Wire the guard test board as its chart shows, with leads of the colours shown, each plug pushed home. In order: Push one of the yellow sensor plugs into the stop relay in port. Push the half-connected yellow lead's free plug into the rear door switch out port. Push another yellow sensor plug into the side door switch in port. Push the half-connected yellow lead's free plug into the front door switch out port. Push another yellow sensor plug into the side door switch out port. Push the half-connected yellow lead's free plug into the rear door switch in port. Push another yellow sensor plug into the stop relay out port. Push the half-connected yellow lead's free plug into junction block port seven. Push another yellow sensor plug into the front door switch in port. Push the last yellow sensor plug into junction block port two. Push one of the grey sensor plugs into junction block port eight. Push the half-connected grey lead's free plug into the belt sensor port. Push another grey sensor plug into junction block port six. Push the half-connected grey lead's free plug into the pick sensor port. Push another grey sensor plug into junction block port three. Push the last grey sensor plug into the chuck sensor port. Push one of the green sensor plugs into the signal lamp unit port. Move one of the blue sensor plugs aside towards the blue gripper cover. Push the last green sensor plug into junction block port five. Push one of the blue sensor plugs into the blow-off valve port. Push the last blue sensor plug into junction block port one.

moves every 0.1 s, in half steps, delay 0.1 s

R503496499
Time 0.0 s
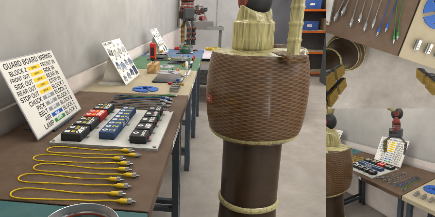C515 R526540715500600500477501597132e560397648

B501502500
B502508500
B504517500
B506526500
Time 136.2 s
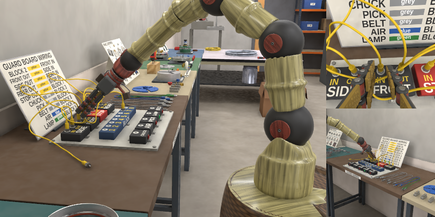C515 R421592581432573510515500599023e537488517

R532434495490500492500
R524428497482502488500
R518434496476502482500
R511444483473504478500
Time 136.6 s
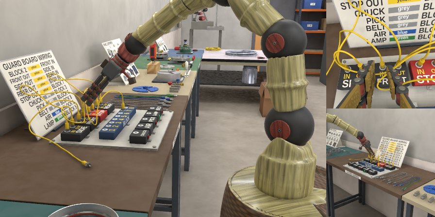C515 R426579580436577504516508598023e542481515

R511456463472504476500
R513470443472506473500
R512486433470506472500
R508502431470506472500
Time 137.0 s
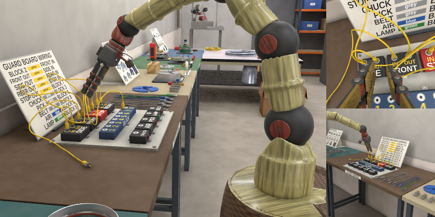C515 R428571572450586490522523595023e541479515

R506512430471506470500
R505518429472506468500
R505518429473506469500
R505518429473508469500
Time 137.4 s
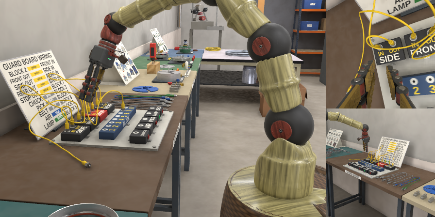C515 R429574558468591475532536588023e534481516

R506516430474508468500
R505518429475506466500
R505518429478506465500
R505520429480506466500
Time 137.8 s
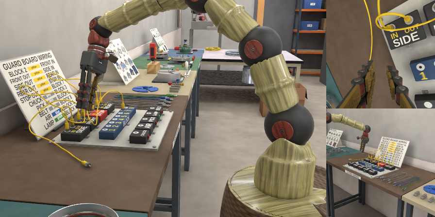C515 R430578544487591460546541579023e526486517

R505518429480506466500
R505520429481506464500
R504524431482506463500
R502536435484506464500
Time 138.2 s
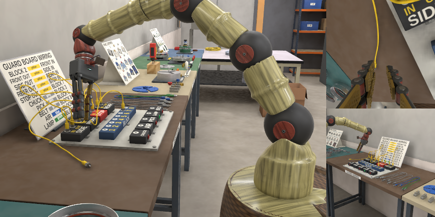C515 R430583530507586449559537572023e516493517

R498546442484506464500
R494550453487504470500
R492552468492502482500
R494538481498502492500
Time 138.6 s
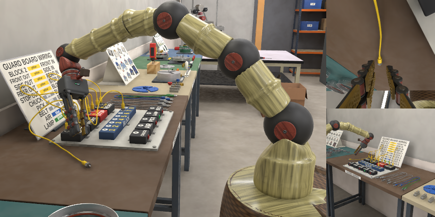C515 R429593520525577441569529566023e504504518

R500516491
R502500496
hold
hold
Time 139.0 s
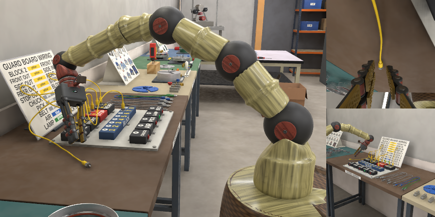C515 R428597518526576440570528566023e501508518

hold
R510500490
R519504478
R528508465
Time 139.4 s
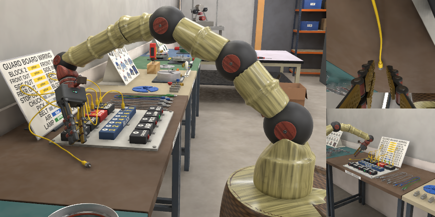C515 R429597517526576440570528566023e501508518

R535512457500502500500
R535518453
R530524457498502499500
R516526470
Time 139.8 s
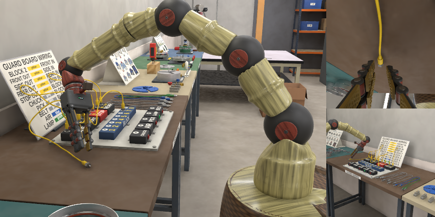C515 R436601509525576440571528565023e505502514

R507526483500502500500
R499522490
R499516493
R500512496
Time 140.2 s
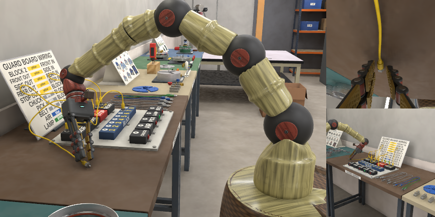C515 R436607505525576439572528564023e505503512

R501508498
R503504499
hold
R501500498500500500477
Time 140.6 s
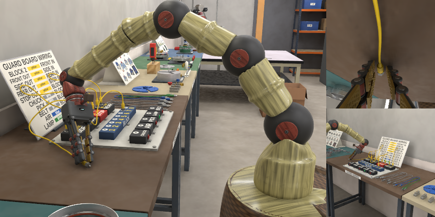C515 R436608505525576439572528564023e504504512

R501500498
hold
hold
hold
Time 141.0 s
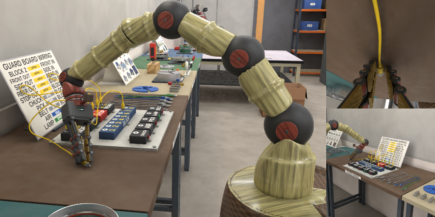C515 R436609505525575439572528564015e504504512

hold
hold
hold
hold
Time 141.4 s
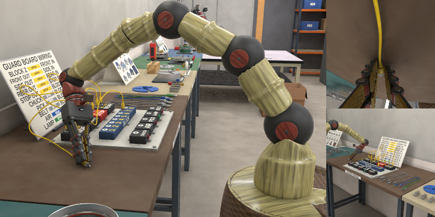C515 R436609505525575439572528564012e504504512

hold
R505476503501500503500
R506450506503500506500
R509424509506498519500
R510414510509498530500
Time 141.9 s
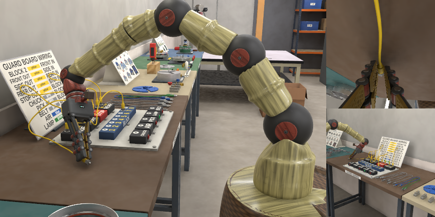C515 R436605506523576440571529564012e506501512

R510412515511496538500
R512414520514496537500
R511422529516496538500
R510424535516496536500
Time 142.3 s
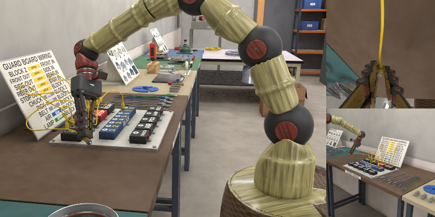C515 R438588509505584446561540568012e522486507

R513430543516494536500
R513436551519496536500
R514446558520496534500
R515452563521496532500
